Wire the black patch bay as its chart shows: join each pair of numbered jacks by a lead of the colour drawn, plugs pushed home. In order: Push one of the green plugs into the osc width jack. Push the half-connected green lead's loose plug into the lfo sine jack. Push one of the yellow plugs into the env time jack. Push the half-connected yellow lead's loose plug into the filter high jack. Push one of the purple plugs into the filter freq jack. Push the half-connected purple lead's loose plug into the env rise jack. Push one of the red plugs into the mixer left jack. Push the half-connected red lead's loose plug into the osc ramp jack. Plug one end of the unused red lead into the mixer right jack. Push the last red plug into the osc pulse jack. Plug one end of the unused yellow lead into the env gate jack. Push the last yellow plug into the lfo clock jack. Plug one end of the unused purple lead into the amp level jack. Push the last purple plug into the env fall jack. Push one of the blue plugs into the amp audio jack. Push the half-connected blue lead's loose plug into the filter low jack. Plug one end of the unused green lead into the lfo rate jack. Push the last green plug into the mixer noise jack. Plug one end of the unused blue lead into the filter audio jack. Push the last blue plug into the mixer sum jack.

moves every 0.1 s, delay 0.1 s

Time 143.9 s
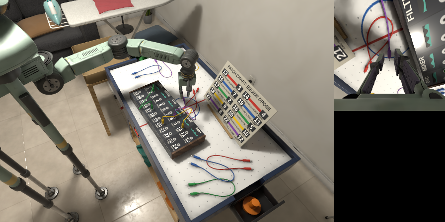C551 R526705446499600507400500492026e441649473

R500514499505500500500
R500520500505500500500
R500522501505500500500
R500518502
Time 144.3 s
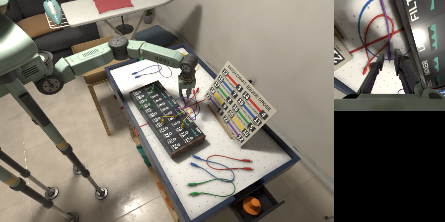C551 R526710446499599511400500492026e442651472

R500512501
R500506501
R500502501
hold
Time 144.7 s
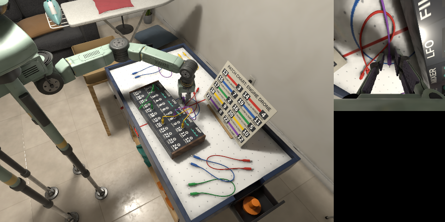C551 R526715446499599514400500492026e442653472

R500501501500500500482
hold
hold
hold
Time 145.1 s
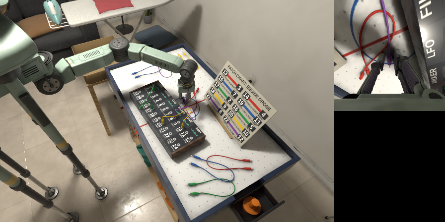C551 R526716447499599514400500492019e442653472

hold
hold
R500499500500500500496
hold
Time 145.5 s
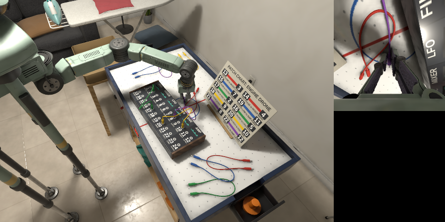C551 R526716447499599514400500492011e442653472

hold
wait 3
R500492500
R500482500500499499500
R500465500499496497500
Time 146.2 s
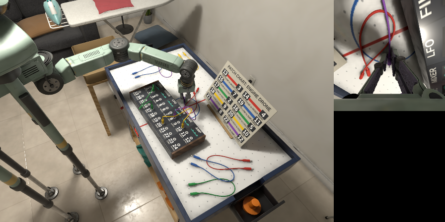C551 R526715447499599514400500492011e442653472

R500452500497492493500
R499439500495487488500
R499430501493482484500e478475522
R499428501490478482500e476477522
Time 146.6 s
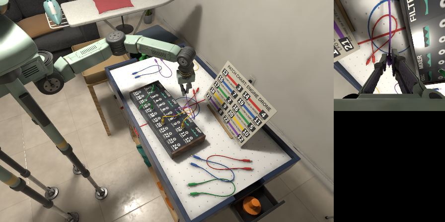C551 R526699447506599512402507483011e438644477

R499428500488475480500e474479522
R497436494487475481500
R494449485487477484500
R490466471487477488500
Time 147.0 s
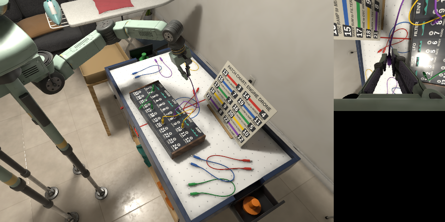C551 R525667446533595503420529447011e428635485

R485479458487476492500
R481491445487476495500
R478497435487475497500e513495486
R476501433487475498500
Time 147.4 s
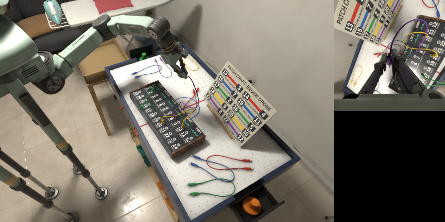C551 R519656430545589499447526419011e426631486

R476502433486475498500
R479508439487477498500
R483518448488480498500
R490533464491485497500
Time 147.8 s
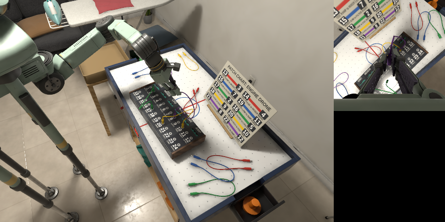C551 R510657403549587500479511403011e433628477

R495547476493490497500
R500557489495494498500
R503562496497497498500e506534505
R504554500498498498500
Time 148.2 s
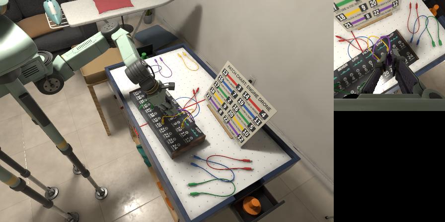C551 R507675391552585499496502400011e438634474

R503545500
R502529500
R501517500
hold
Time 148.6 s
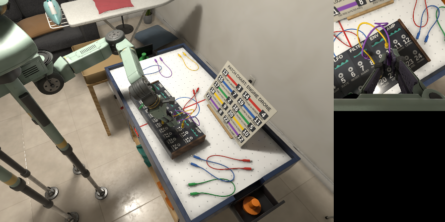C551 R508694391554584499498500400011e440645475

hold
R500500500
hold
R500501500
R500504500500499499500
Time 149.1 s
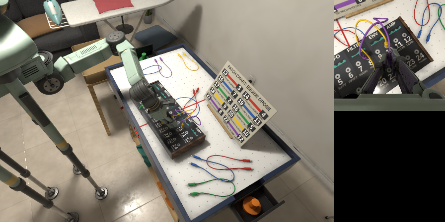C551 R509696391554584499498500400011e440645475

R499507501
R494506500
R490502500
R491503500
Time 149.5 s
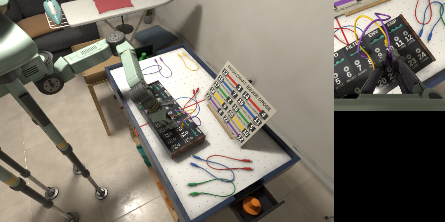C551 R508698391554584499499500400011e440646475

R496505501
R497506500
R495505500
R494505500500500503500
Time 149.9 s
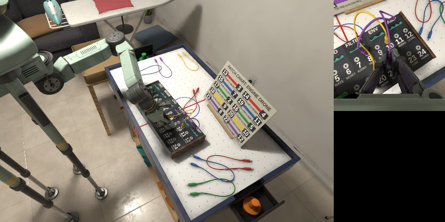C551 R505699391555584499499500400011e439647476

R495504501500500505500
R495503500500500507500
R495502500500500507500
R495501500500500506500
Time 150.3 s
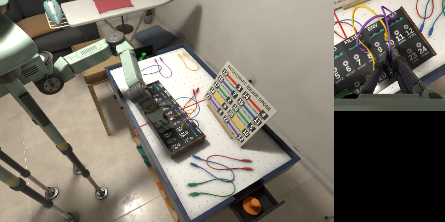C551 R504699391550587499499500400011e439647476

R496499500500500505500
R497498500501500505500
R498499500501500505500
R498499500500500505500
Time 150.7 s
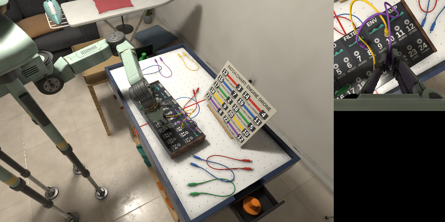C551 R502699392543590500499500400011e440646475

R498499500500500505500
hold
R500500500500500501500
hold
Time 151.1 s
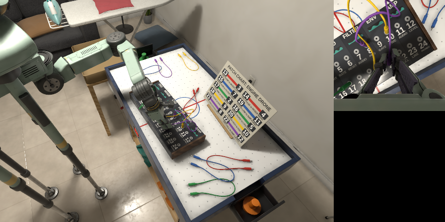C551 R501699391538592500499500400011e441646474

R500500500
hold
R500500500
hold
R499500501
R498500500
R499501500
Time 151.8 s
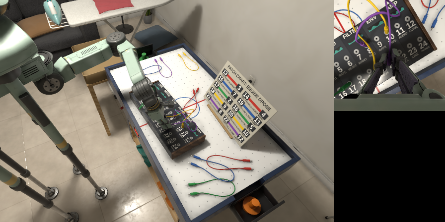C551 R501699392538592500499500400011e440646474

R501502500
R501504500
R500505500
R500505500
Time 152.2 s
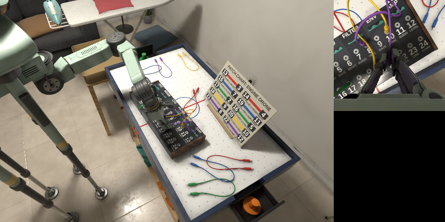C551 R501700392538592500499500400011e440646474

R500504500
R500505500
hold
hold
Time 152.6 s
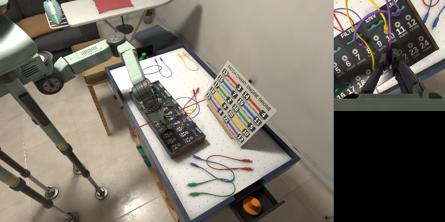C551 R501700391538592500499500400011e441647474

hold
R499505500
R499508500
hold
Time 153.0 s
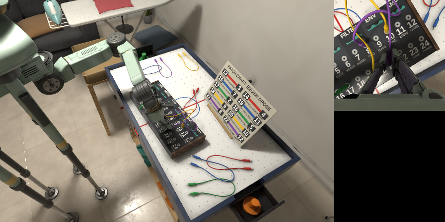C551 R502701391539592500499500400011e441647474

hold
hold
hold
R497502500
R497499500
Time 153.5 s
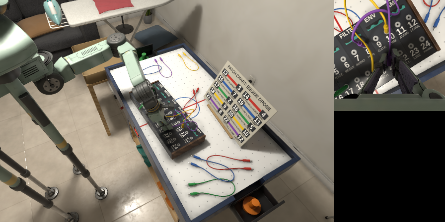C551 R502702391539592499499500400011e441647474

R498496500
R500494500
hold
hold
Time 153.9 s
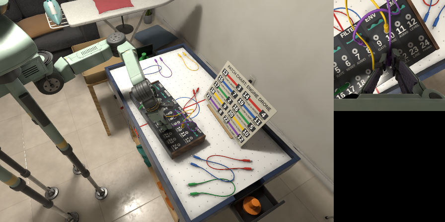C551 R501700391538592500499500400011e440647474

hold
R500492500500501500500
R500482500500501501500
R500466500501502501500
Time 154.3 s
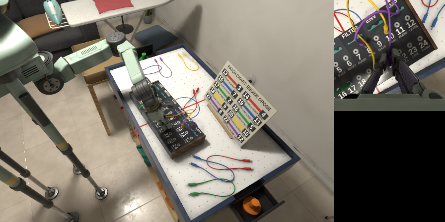C551 R501698391538592499498500400011e440646474

R500454500502504501500
R500440500502505501500
R500433501503506502500
R501438508504509503500
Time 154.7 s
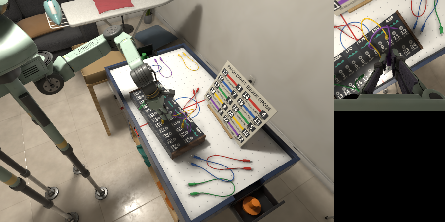C551 R501677392536593499492502400011e440637473

R504448518505512504500
R507463533506517505500e490491509
R509477546507522505500e488500516
R512490559508526507500e486507521
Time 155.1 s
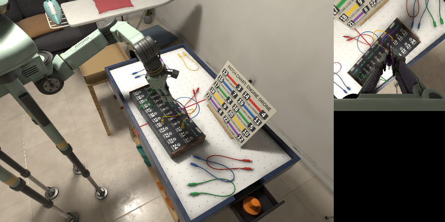C551 R502659399532595500476508403011e437627472

R513498566508529508500
R514501571508531508500
R513501571507531508500e484496515
R513500571507532508500e486492510
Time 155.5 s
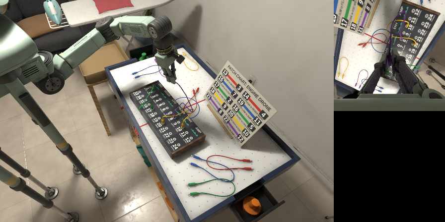C551 R508656429520598499435512425011e431630481

R513500569506531507500
R513505565505530507500
R511511559503528507500e500497499
R509523548503524505500e500501501
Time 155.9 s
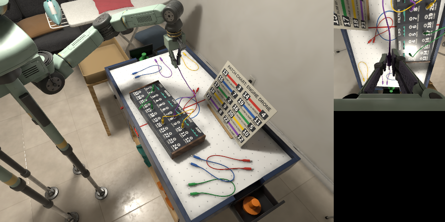C551 R513658456508600499408507460011e428629483

R507536536502520504500
R505554520502514503500
R503564509501509502500
R501566502501506501500
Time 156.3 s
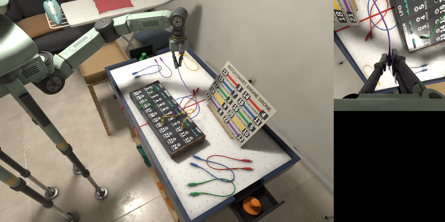C551 R515675470502600500401502485011e428633485

R500562500500505501500
R500554499
R500542499500502500500
R500527500
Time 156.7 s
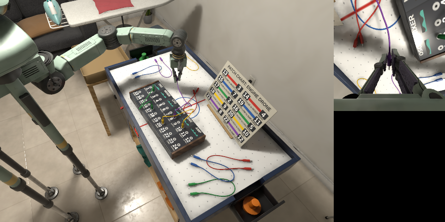C551 R515699470500600500400500490011e427646488

R500516500
R500507500
hold
hold
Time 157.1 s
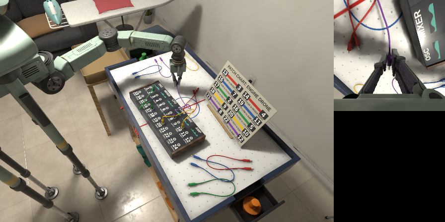C551 R515705470501600500400501491011e427650489

hold
R500501499
R500504498
R500508496
R501511495
R501511494
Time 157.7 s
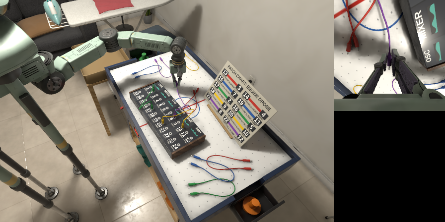C551 R515707469500600500400500491011e427651489

R501510493
R501509491
R501510491
R500511493
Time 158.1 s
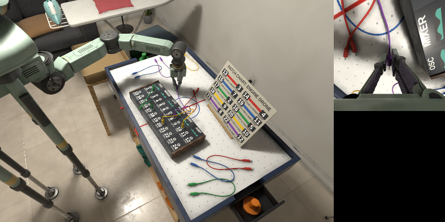C551 R516711466501600500400501491011e428653488

R500511495
R500509496
R501507498500500500515
hold
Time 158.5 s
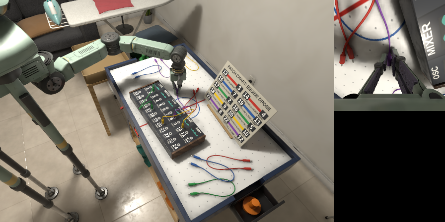C551 R516715464500600500400500491011e429655488

hold
hold
R499498500
R500490500
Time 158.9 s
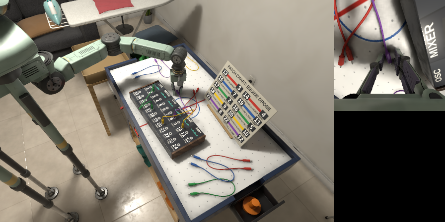C551 R516716463500600500400500491026e429655488

R500481500
R500474500
R499473500
R500482500
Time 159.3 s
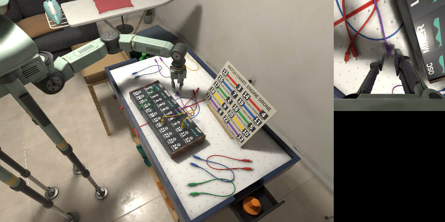C551 R516709463501600500400501491026e429652488

hold
hold
hold
hold
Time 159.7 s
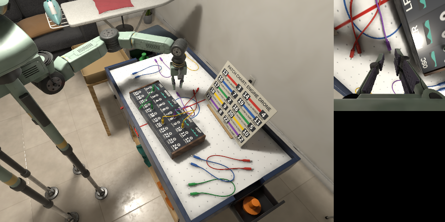C551 R516705463500600500400501491026e429649488

hold
hold
hold
hold
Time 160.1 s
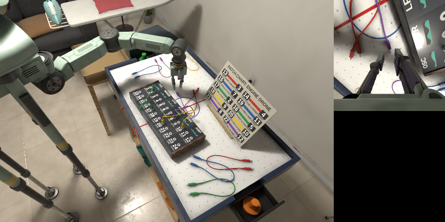C551 R516705463500600500400500491026e429649487

R500493500500499500500
R500486499501498500500
R502478494502495501500
R503476489504492502500
R504480486506489502500
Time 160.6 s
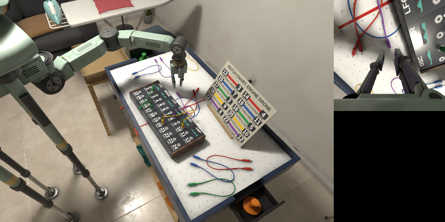C551 R516700462500600501401500488026e430647486

R505487483507487501500
R505502483506487501500
R505515486505489501500
R503522491503492501500
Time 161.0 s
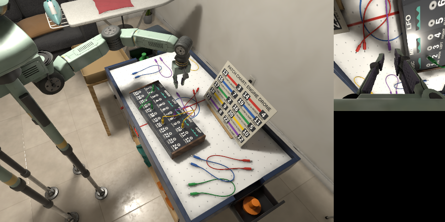C551 R518695456497599510404500471026e435642480

R501522496502496501500
R500516500
R500512500
hold
